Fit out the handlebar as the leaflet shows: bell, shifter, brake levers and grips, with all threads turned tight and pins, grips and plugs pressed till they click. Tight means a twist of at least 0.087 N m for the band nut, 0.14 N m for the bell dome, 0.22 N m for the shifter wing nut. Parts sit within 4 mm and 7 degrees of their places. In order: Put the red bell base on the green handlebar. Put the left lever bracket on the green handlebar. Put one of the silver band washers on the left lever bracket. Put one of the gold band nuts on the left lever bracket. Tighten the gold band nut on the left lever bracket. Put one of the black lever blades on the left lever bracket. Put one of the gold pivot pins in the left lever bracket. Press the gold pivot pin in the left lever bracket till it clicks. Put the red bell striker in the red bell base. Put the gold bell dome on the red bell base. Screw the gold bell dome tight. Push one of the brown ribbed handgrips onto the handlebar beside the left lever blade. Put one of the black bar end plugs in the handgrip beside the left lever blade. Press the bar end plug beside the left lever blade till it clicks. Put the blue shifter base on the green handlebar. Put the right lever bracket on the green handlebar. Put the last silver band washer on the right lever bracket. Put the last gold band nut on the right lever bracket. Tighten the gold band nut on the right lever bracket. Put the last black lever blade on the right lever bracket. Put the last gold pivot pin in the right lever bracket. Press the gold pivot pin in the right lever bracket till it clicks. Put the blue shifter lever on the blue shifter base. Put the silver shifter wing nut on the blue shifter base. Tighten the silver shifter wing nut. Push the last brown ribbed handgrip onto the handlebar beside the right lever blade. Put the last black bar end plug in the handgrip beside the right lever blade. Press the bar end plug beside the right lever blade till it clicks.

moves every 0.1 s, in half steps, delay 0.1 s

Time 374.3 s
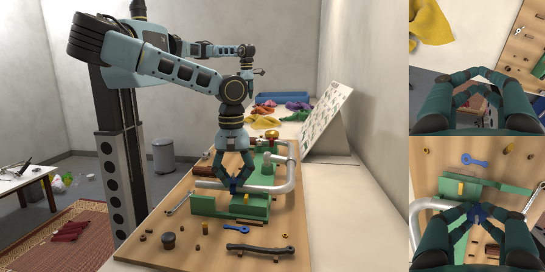C515 R515567395501600498401501513015t518484630i519515630m481515631r481484631e443482390 L554538574500600500494500400000t519508629i519497626m481495627r481507627e499478628

Lt500503501
R504502499 Lt500494497i500507496m500508496r500492496
Lt500481490i500525484m500526484r500474484
Lt500472482i500536470m500536470r500463470
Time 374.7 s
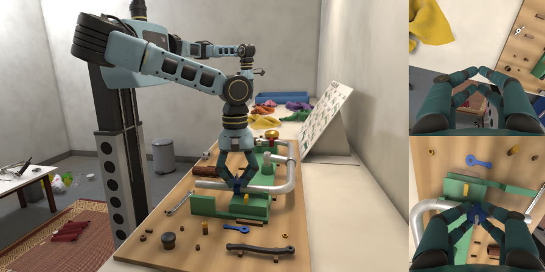C515 R517567394501600498401501513015t518484630i519515630m481515631r481484631e445483390 L554538574500600500494500400000t519508629i519496627m481495627r481507627e499478628

Lt500478485i500530476m500531475r500469475
R497500500 Lt500484490i500522484m500523483r500476483
Lt500490494i500514491m500515490r500485490
R500500500 Lt500496498i500505497m500506496r500493496
R506500497 Lt500502502i500496502m500497502r500503502
R514500495 Lt500503502i500494502m500495502r500505502
R524500491 Li500495502
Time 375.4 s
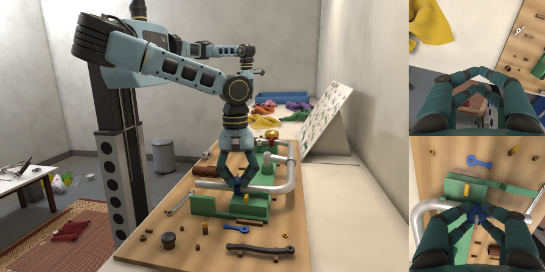C515 R517567394501600498401502513015t518484630i519515630m481515631r481484631e446483391 L554538574500600500494500400000t519509629i519496626m481494627r481507627e499478628

R533502489 Lt500495498i500506498m500506497r500494497
R539500486 Lt500483490i500524485m500524485r500475485
R542500486500500500500 Lt500473482i500536471m500536471r500463471
R539500486501500501500 Lt500477485i500531475m500531475r500468475
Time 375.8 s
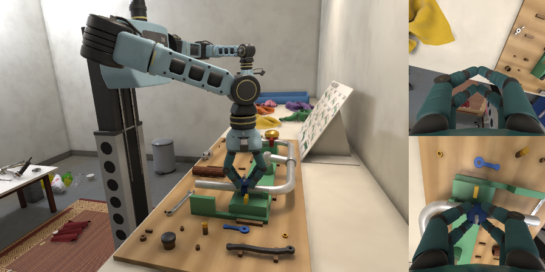C515 R522567393501600498401501513015t518484630i519515630m481515631r481484631e450484392 L554538574500600500494500400000t519507628i519496627m481495627r481506627e499478628

R533500489 Lt500484490i500523483m500524483r500476483
R527500491501500504500 Lt500490495i500515490m500516490r500484490
R522500494 Lt500496498i500507496m500507496r500493496
R516502496 Lt500502501i500497501m500498501r500502501
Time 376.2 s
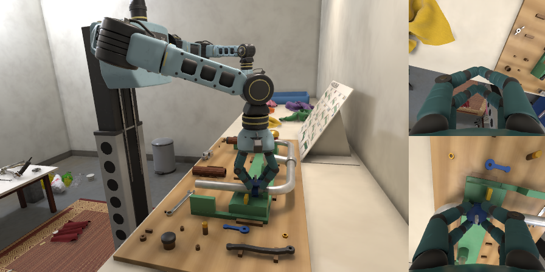C515 R528567391499600499401500513015t518484630i519515630m481515631r481484631e456485395 L554538574500600500494500400000t519507628i519497626m481496627r481506627e499478628

R509502498 Lt500504502i500495502m500495502r500505502
R504502499500500500500
Lt500496499i500505498m500506498r500494498
Lt500482490i500523485m500524485r500476485
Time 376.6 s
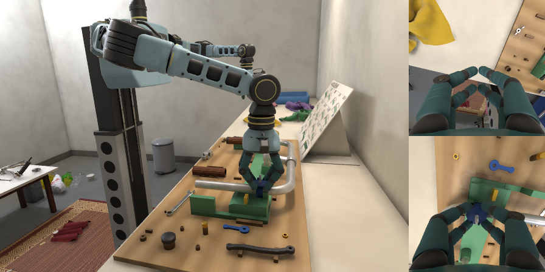C515 R530567390498600500401498512015t518484630i519515630m481515631r481484631e459485396 L554538574500600500494500400002t519511630i519493628m481492628r481510629e499478628

Lt500473482i500535471m500536471r500464471
Lt500477485i500531475m500531474r500468475
Lt500484490i500523484m500524483r500476483
Rt500502500i501496499m501496499r501504499 Lt500490495i500515491m500516490r500484490
Rt500499500i500499500m500501500r500499500 Lt500496498i500506497m500507496r500493496
Rt500498500i500502500m500502500r500498500 Lt500502501i500497502m500498501r500502501
Rt500496500i500504500m500504500r500496500 Lt500504502i500494503m500495502r500504502
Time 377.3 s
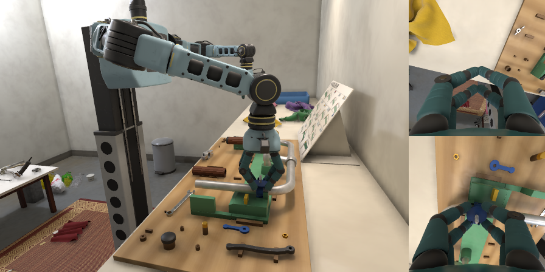C515 R530567390498600500401498513017t519483631i519516631m481516631r481483631e459485396 L554538574500600500494500400000t519508628i519497626m481495627r481507627e499478628

Rt500492500i500508500m500509500r500492500 Li500495502r500504502
Ri500509500m500510500r500492500 Lt500495499i500505498m500504498r500495498
Rt500496500i500506500m500506500r500495500 Lt500482490i500524485m500523485r500477485
Rm500502500 Lt500473482i500536471m500535471r500464471
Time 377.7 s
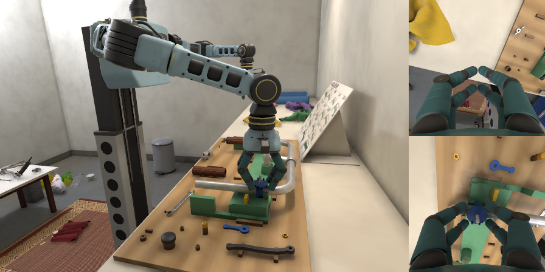C515 R530567390498600500401498513032t519476631i519524631m481525631r481476631e459485396 L554538574500600500494500400000t519508629i519495627m481494628r481507628e499478628

Lt500477484i500531474m500531474r500469475
Lt500484490i500524482m500523483r500477483
Lt500490495i500516490m500515491r500485491
Lt500496498i500507496m500506497r500494497
Lt500502501i500497501m500497501r500503501
Lt500504501i500495502m500495502r500505502
Lt500503501i500495502
R497496500 Lt500498500i500502500m500502500r500498500
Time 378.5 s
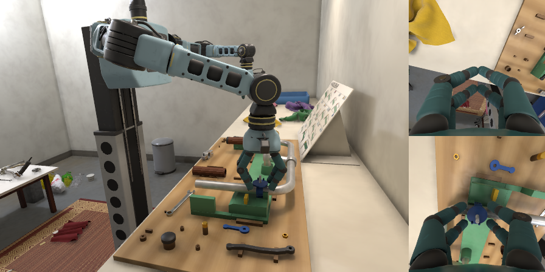C515 R530567390498600500401498513034t519475631i519526631m481526631r481475631e459485396 L554538574500600500494500400000t519510629i519495627m481493627r481509628e499478628

R497488500 Lt500484492i500521488m500521488r500479488
R497472500 Lt500474484i500534474m500534474r500465474
R499454501 Lt500476484i500533472m500533473r500467473
R499444501 Lt500482489i500525481m500525482r500474482
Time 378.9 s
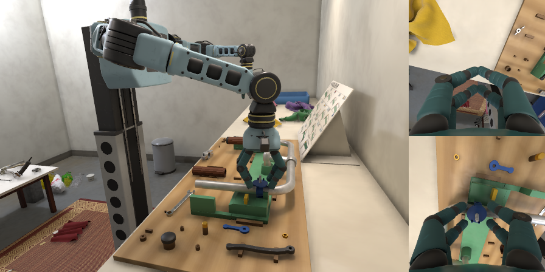C515 R530565390498600500401498512034t519475631i519526631m481526631r481475631e459485396 L554538574500600500494500400000t519507628i519497627m481496627r481506627e499478628

R499448501 Lt500488494i500517489m500517489r500482489
R497460500 Lt500495497i500509495m500509495r500491495
R497478500 Lt500501500i500499500m500499500r500500501
Lt500504502i500495502m500495502r500505502
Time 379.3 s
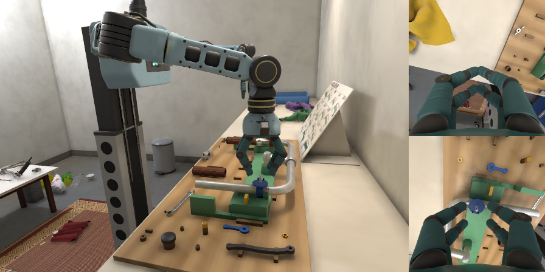C515 R530557390499600500401499513034t519475631i519526631m481526631r481475631e457482395 L554538574500600500494500400000t519507628i519497627m481496627r481506627e499478628

Li500495502
Lt500499500i500500499m500501500r500499499
Lt500486492i500519488m500520488r500480488
Lt500475484i500533474m500534474r500466474
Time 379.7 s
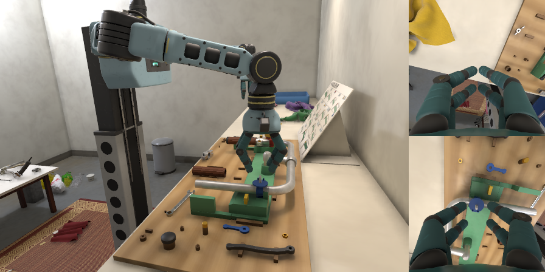C515 R530556390498600500401498513034t519475631i519526631m481526631r481475631e457481395 L554538574500600500494500400001t519511630i519493628m481492628r481510628e499478628

Lt500476484i500532473m500532472r500467473
Lt500483490i500524482m500525481r500475482
Lt500489493i500516489m500517488r500482488
Lt500495498i500508496m500509495r500491495
Lt500501501i500499501m500499500r500500501
Lt500504502i500494503m500495502r500506502
Lm500495502r500505502
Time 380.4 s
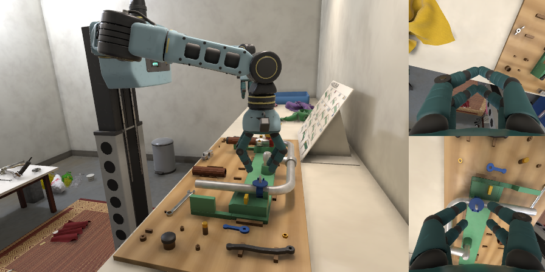C515 R530556390498600500401498513034t519475631i519526631m481526631r481475631e457481395 L554538574500600500494500400000t519509628i519497626m481495627r481507627e499478628

Lt500501501i500498501m500499501r500502501
Lt500487494i500518490m500518490r500481490
Lt500475484i500532475m500533475r500466475
R497502506500496500500t500501500i500498499m500497499r500503499 Lt500476483i500532473m500532473r500467473
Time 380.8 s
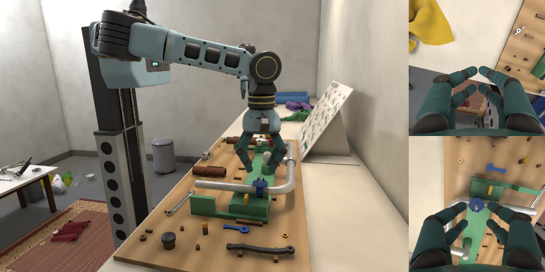C515 R530556390498600500401498513034t519475631i519526631m481526631r481475631e457481395 L554538574500600500494500400000t519508629i519496627m481495627r481507627e499478628

R492504518500484500500t500505499i500491498m500490498r500509498 Lt500483489i500524482m500525482r500475482
R486506538500466500500t500501500i500497500m500497500r500503500 Lt500489494i500516490m500517489r500483489
R475508564501442501500i500501501m500501501r500498501 Lt500495498i500507496m500508496r500492496
R466512588503422500500t500498501m500504501 Lt500501501i500498501m500499501r500501501
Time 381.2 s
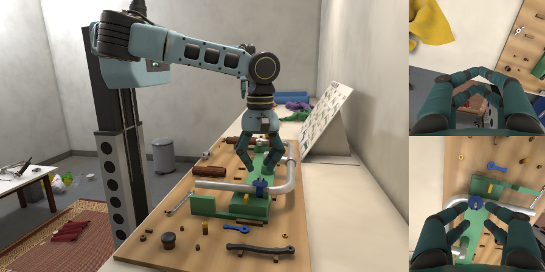C515 R529556392498600499400498505027t519478630i519521630m481520630r481480630e456481394 L554538574500600500494500400000t519507628i519498625m481496626r481506627e499478628

R460514604503406500500e482496492 Lt500504502i500493503m500494503r500505503
R457516613503396500500e486494494 Lm500495502
R455516617503392500500 Lt500499500i500500501m500501500r500499500
R455516620503390500500 Lt500486493i500520488m500520488r500480488
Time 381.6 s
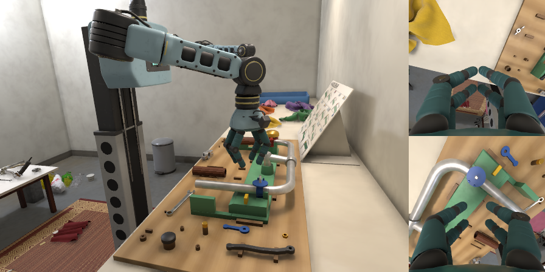C515 R524558407499600499408498460032t519476631i519524631m481524631r481476631e453481393 L554538574500600500494500400002t519511630i519493628m481492628r481510629e499477628

R454516621503390500500 Lt500475484i500534473m500534473r500466473
R454516621504390502500 Lt500477484i500532473m500532473r500468473
R452518620504390502500 Lt500483490i500524482m500524482r500475482
R454518618503390500500 Lt500489494i500516489m500516489r500483489
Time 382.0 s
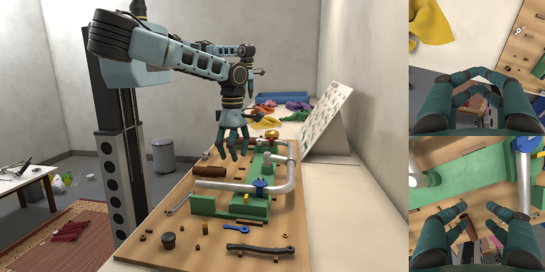C515 R517560426499600499447499415032t519476631i519524631m481524631r481476631e453481393 L554538574500600500494500400000t519507627i519497626m481496626r481506627e499477628

R454516618503392500500e539502519 Lt500496498i500507496m500508496r500492496
R455516620503392500500 Lt500502502i500498501m500499501r500501501
R455516620503392500500 Lt500505503i500494503m500495503r500505503
R454516618503390500500 Lr500505502
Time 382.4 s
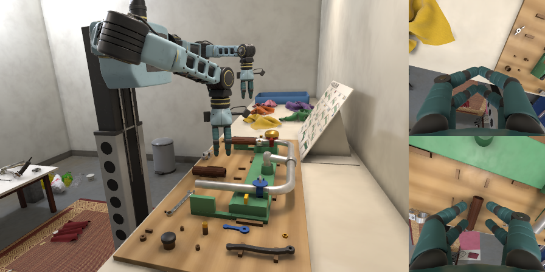C515 R510563445500600499505499400032t519476631i519524631m481524631r481476631e458482395 L554538574500600500494500400000t519508628i519496626m481495627r481507627e499478628

R454516618503390500500 Lt500498499i500502500m500500499r500499499
R455516617503392500500 Lt500484492i500521488m500520488r500480488
R455516614503396500500 Lt500474483i500534473m500534473r500466473
R460514604503406500500 Lt500476483i500532472m500532473r500468473
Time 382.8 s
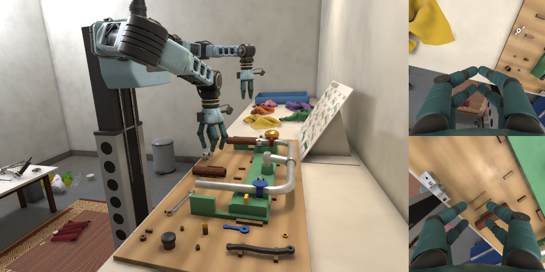C515 R503565464500600499561500421032t519476631i519524631m481524631r481476631e468484401 L554538574500600500494500400000t519508629i519496627m481495627r481507627e499478628

R467512582500424500500 Lt500482489i500524482m500524482r500475482
R475508558500446500500 Lt500489494i500516489m500516489r500483489
Lt500495498i500508496m500508496r500492496
R492502515503486500500 Lt500501501i500499501m500499501r500501501
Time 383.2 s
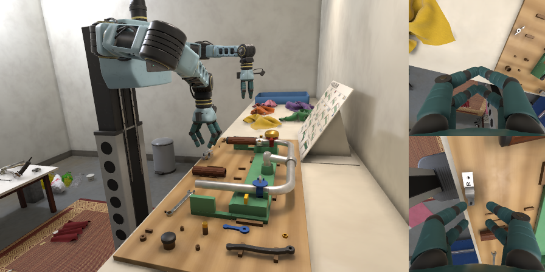C515 R498567478500600499590500456032t519476631i519524631m481524631r481476631e477486410 L554538574500600500494500400000t519507628i519497626m481496626r481506626e499478628

Lt500504502i500494503m500495503r500505503
R499502501 Li500495502
Lt500499500i500500499m500500499r500499500
Lt500486493i500520488m500520488r500480488
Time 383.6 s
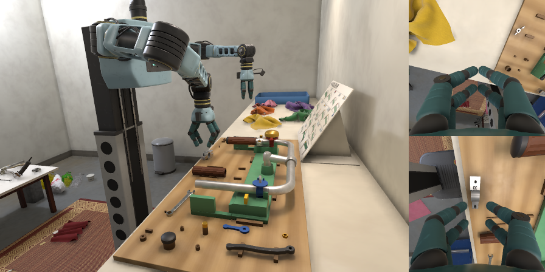C515 R497567480500600500592500461032t519476631i519524631m481524631r481476631e478486411 L554538574500600500494500400002t519511630i519493628m481492628r481510629e499478628

Lt500475484i500533474m500534474r500466474
Lt500477484i500531474m500531474r500468473
Lt500483490i500523483m500523483r500476482
Lt500490494i500515490m500515490r500484489
Lt500496498i500506497m500507497r500492496
Lt500502501i500497502m500497501r500502501
Lt500504502i500493503m500494503r500505502
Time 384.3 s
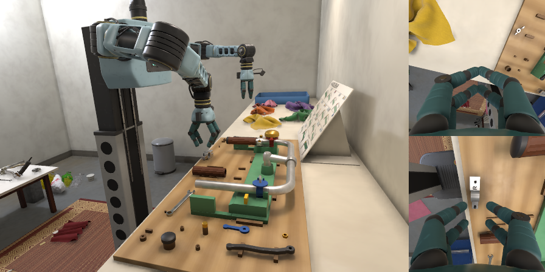C515 R497567480500600500592500461032t519476631i519524631m481524631r481476631e477486411 L554538574500600500494500400000t519508628i519498625m481496626r481507627e499478628

Lr500504502
Lt500499501i500500501m500500501r500499501
Lt500485493i500519489m500520489r500480489
Lt500474484i500534475m500534475r500465475
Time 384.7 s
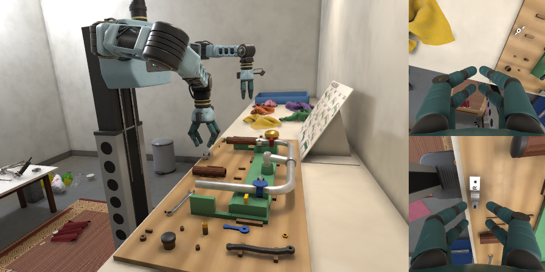C515 R497567480500600500592500461032t519476631i519524631m481524631r481476631e477486411 L554538574500600500494500400003t519511630i519492628m481491629r481510629e499478628

Lt500475482i500534471m500534470r500465470
Lt500481487i500527479m500527478r500472478
R499504501 Lt500487492i500519487m500520486r500480486
R500512508 Lt500493496i500511493m500511493r500488493
R501522516499502499500 Lt500499500i500501499m500502499r500497499
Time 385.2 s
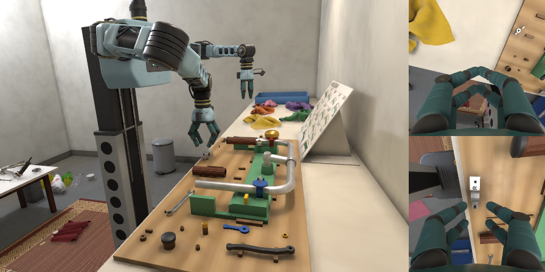C515 R497567480500600500592500461032t519476631i519524631m481524631r481476631e477486411 L554538574500600500494500400000t519507628i519498626m481496627r481506627e499478628

R503534524499504499500 Lt500504502i500494503m500495502r500505502
R505542526 Lm500495502
R502544523500504500500 Li500496502
R501542513 Lt500490495i500513493m500513493r500486493
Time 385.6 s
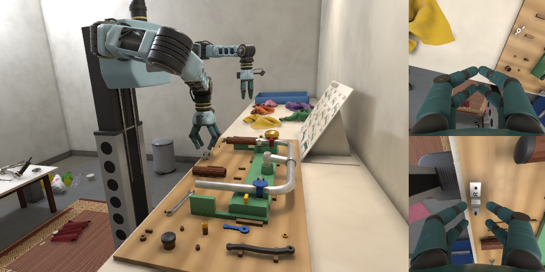C515 R498571483500600500592500460032t519476631i519524631m481524631r481476631e480489414 L554538574500600500494500400001t519511630i519493628m481492628r481509629e499478628

R498538507 Lt500478487i500529479m500530479r500470479
R499532501 Lt500474482i500535470m500535470r500465470
R499526501 Lt500480487i500527478m500528478r500472478
R497518500 Lt500487492i500519486m500520486r500480486
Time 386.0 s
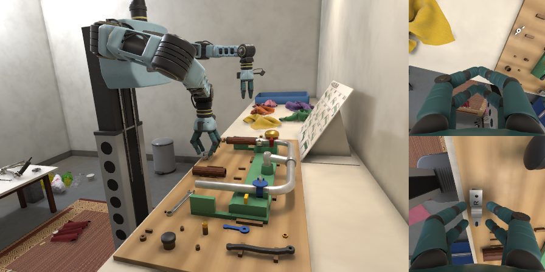C515 R498577485500600500591500459032t519476631i519524631m481524631r481476631e481493417 L554538574500600500494500400000t519507628i519497626m481496626r481505627e499478628

Lt500493496i500511493m500512493r500488493
Lt500499500i500502499m500503499r500497499
Lt500504503i500494503m500494503r500505503
R499502499 Lr500505502
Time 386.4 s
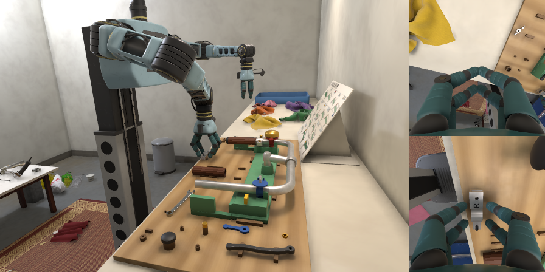C515 R498579485500600500591500459032t519476631i519524631m481524631r481476631e481494417 L554538574500600500494500400000t519508628i519497626m481495627r481507627e499478628

hold
Lt500490495i500513493m500514493r500487493
Lt500478486i500529479m500530478r500470479
Lt500474481i500535470m500536469r500464470
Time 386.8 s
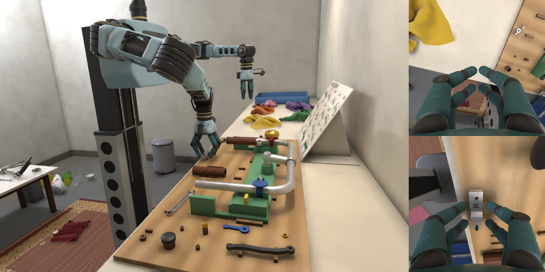C515 R498579485500600500591500459032t519476631i519524631m481524631r481476631e481494417 L554538574500600500494500400000t519509629i519495627m481493628r481508628e499478628

Lt500480487i500528478m500529477r500471478
Rt500505500i500495500m500495500r500505500 Lt500486492i500520486m500521485r500478486
Lt500493496i500512493m500513492r500487493
Rt500505500i500495500m500494500r500506500 Lt500499499i500503498m500504498r500496498
Rt500505500i500495500m500494500r500506500 Lt500505502i500494503m500495502r500505502
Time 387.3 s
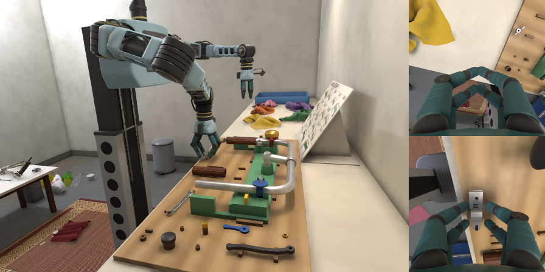C515 R498579485500600500591500459025t519480631i519521631m481521631r481479631e481494417 L554538574500600500494500400000t519507628i519497625m481496626r481506627e499478628

Rt500505500i500495500m500495500r500505500 Lt500504502m500495502r500505502
Rt500506498i500491497m500491497r500509497
Rt500515493i500477489m500478489r500521489 Lt500488494i500516491m500516491r500483491
Rt500523488i500466480m500468481r500531481 Lt500476486i500532477m500532477r500468477
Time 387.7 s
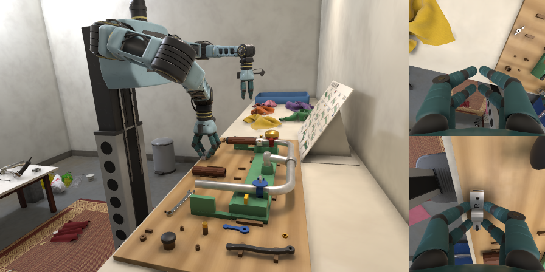C515 R498579485500600500591500459019t519483632i519518631m481515631r481485631e481494417 L554538574500600500494500400003t519512630i519492628m481491628r481510628e499478628

Rt500520490i500469483m500472484r500527485 Lt500474483i500534471m500535471r500465471
Rt500522489i500466479m500469481r500529482 Lt500481489i500525481m500526480r500474481
Rt500523488i500464478m500467479r500531481 Lt500487493i500517488m500518488r500481488
Ri500464477 Lt500493497i500509494m500510494r500490494
Lt500500501i500499500m500501500r500499500
Lt500504503i500494503m500495503r500505503
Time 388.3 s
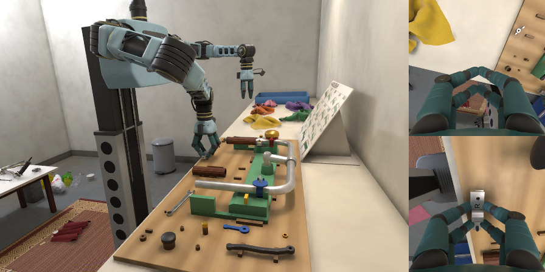C515 R498579485500600500591500459015t519485630i519516631m481513630r481488629e481494417 L554538574500600500494500400000t519508628i519497626m481495626r481506627e499478628

Lt500504502
Lt500501500i500498501m500498500r500502500
Lt500487493i500518489m500518489r500482489
Lt500475485i500533475m500533475r500467475
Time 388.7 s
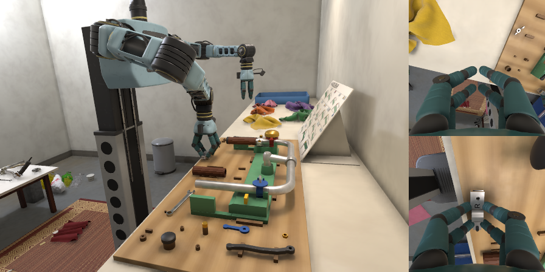C515 R498579485500600500591500459015t519485630i519516631m481513630r481488629e481494417 L554538574500600500494500400001t519510630i519493628m481492628r481509628e499478628

Lt500476483i500533472m500533472r500467472
Lt500482489i500524482m500525481r500475482
Lt500488494i500516489m500517489r500482489
Lt500495497i500508495m500509495r500491495
R497500500 Lt500501500i500499500m500499500r500500501
R497496500 Lt500504502i500494503m500494503r500505503
R497486494500506500500
R495474486500516500500e495478486
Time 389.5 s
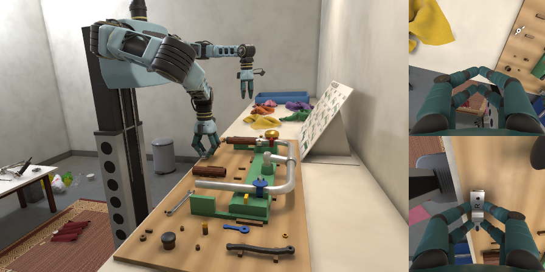C515 R498579485500600500591500459015t519485630i519516631m481513630r481488629e481494417 L554538574500600500494500400000t519510629i519495626m481493627r481508628e499478628

R493460469501536501500 Lt500489495i500515492m500516492r500485492
R490446447500558503500 Lt500477487i500531478m500532478r500469478
R486436426501580504500 Lt500474482i500534470m500535469r500465470
R484430412500594506500 Lt500481488i500526479m500527478r500473479
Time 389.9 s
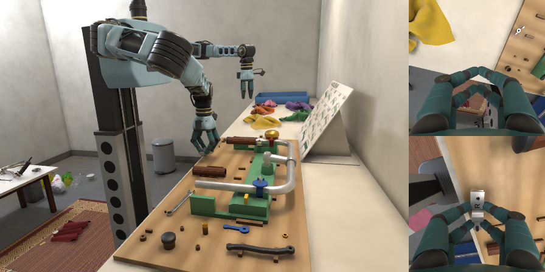C515 R497574481499600500583501445015t519485630i519516631m481513630r481488629e478490413 L554538574500600500494500400000t519507628i519497626m481496627r481506627e499477628

R480430404498604507500 Lt500487492i500518487m500519486r500481487
R480436401497608508500i500463476r500530482 Lt500493497i500510494m500511494r500489494
R480448401497610508500 Lt500499500i500501499m500502499r500498499
R480464401495610510500 Lt500504503i500494503m500495503r500505503
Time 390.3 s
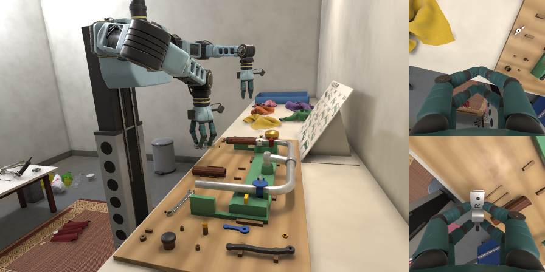C515 R495562467497600501544503410015t519485630i519516631m481513630r481488629e465485400 L554538574500600500494500400000t519508628i519497626m481496627r481506627e499477628

R479480400494610508500 Lt500504502m500495502r500505502
R479492400492610510500
R479498400492610510500 Lt500489495i500515492m500515492r500485492
R480500401492608510500e419484477 Lt500477486i500531478m500531478r500468478
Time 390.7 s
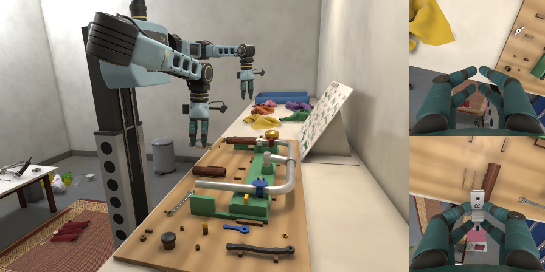C515 R492558451493600503485502401015t519485630i519516631m481513630r481488629e450482392 L554538574500600500494500400003t519512630i519492628m481491629r481511629e499477628

R480500401491608511500 Lt500474482i500534470m500535470r500465471
R480502401490608509500 Lt500481487i500526479m500527478r500473479
R480502401488608511500 Lt500487492i500518487m500519486r500481487
R480502401488608511500 Lt500493496i500510494m500511493r500489493
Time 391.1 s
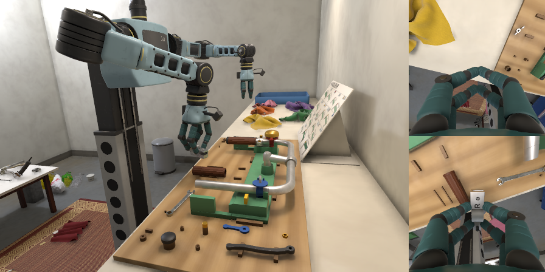C515 R490558435490599504432496427015t519485630i519516631m481513630r481488629e437480389 L554538574500600500494500400000t519507628i519498625m481496626r481505627e499477627

R480504401488606511500 Lt500499500i500501500m500502499r500498499
R480510401485604511500 Lt500504502i500493503m500495502r500506502
R481526409485600511500 Lr500505503
R483546416485592511500 Li500496502m500496502
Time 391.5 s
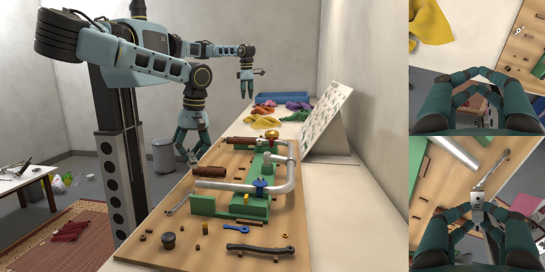C515 R487558420486599505403488478015t519485630i519516631m481513630r481488629e428480388 L554538574500600500494500400000t519509629i519496627m481494627r481508627e499477627

R485558430488576508500 Lt500489495i500515492m500515492r500485492
R488558446490556507500 Lt500477487i500531478m500531479r500468478
R493546466493536504500 Lt500474482i500534470m500535470r500465470
R495528483496520501500 Lt500481488i500526479m500527479r500472479
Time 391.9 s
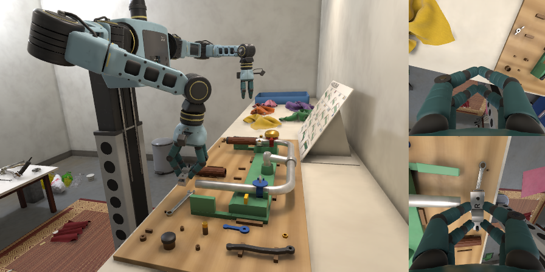C515 R485566408484598506404483523015t519485630i519516631m481513630r481488629e426481388 L554538574500600500494500400000t519507628i519497626m481496626r481506627e499477627

Lt500487493i500518487m500519487r500480487
Lt500493497i500510494m500510494r500489493
Lt500499500i500501500m500501499r500498499
Lt500505502i500494503m500494503r500505502
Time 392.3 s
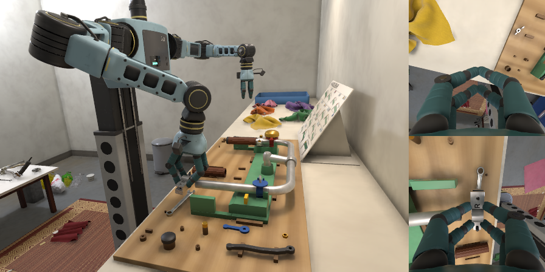C515 R484569405483598506407482532015t519485630i519516631m481513630r481488629e426481388 L554538574500600500494500400000t519508628i519497626m481496626r481507627e499477627

Ri500463475r500529483 Lt500504502
hold
Lt500490496i500513493m500514493r500486494
Lt500478487i500530479m500530479r500470480
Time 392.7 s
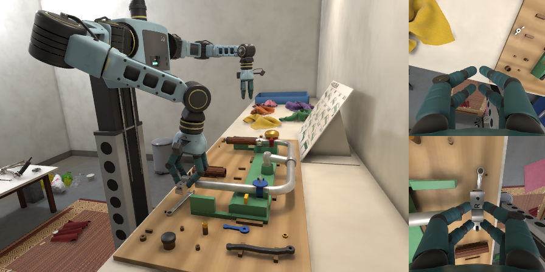C515 R484569405483598506407483532015t519485630i519516630m481513630r481488629e426481388 L554538574500600500494500400003t519511630i519492628m481491629r481510628e499477627

Lt500474481i500535469m500535469r500465470
Lt500480487i500527479m500528478r500472478
Lt500487492i500519487m500520486r500480486
Lt500493496i500511493m500512492r500488493
Lt500499500i500502499m500503498r500497499
Lt500504502i500493503m500495502r500506502
Lr500505502
R501500499 Lr500504502
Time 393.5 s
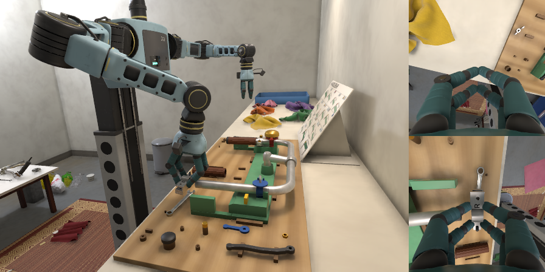C515 R484569405484598506407483532015t519485630i519516630m481513630r481488629e426481388 L554538574500600500494500400000t519509629i519496626m481494627r481507627e499477627

R503500497 Lt500488494i500516491m500516491r500483491
R510502496500498500500 Lt500476486i500532477m500532477r500468477
R513502496 Lt500474483i500534471m500534471r500465471
R516502494500496500500 Lt500482489i500525481m500526481r500474481
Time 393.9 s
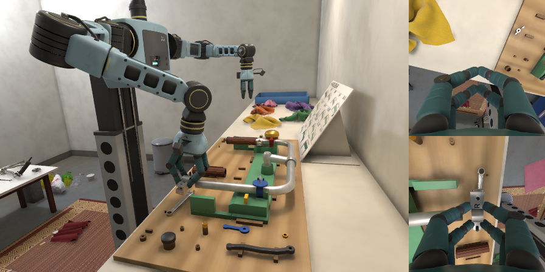C515 R485569405483598506407482531015t519485630i519516630m481513630r481488629e427482388 L554538574500600500494500400000t519507628i519497626m481496626r481506627e499477627

R516502494 Lt500488493i500517488m500518488r500481488
R513502494 Lt500494497i500509494m500510494r500490494
R512502495 Lt500500501i500500501m500501500r500499500
R509502498 Lt500504503i500494503m500494503r500505503
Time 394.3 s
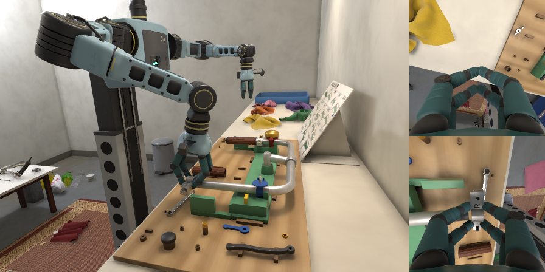C515 R488569404483598506406482530015t519485630i519516630m481513630r481488629e429482388 L554538574500600500494500400000t519508628i519497625m481496626r481506627e499477627

R506504497 Lt500504502
R504504499499500496500 Lt500502501m500496502
R501504499499500493500 Lt500488493i500516490m500517490r500483490
R501504499496500490500 Lt500476485i500532477m500533476r500467476
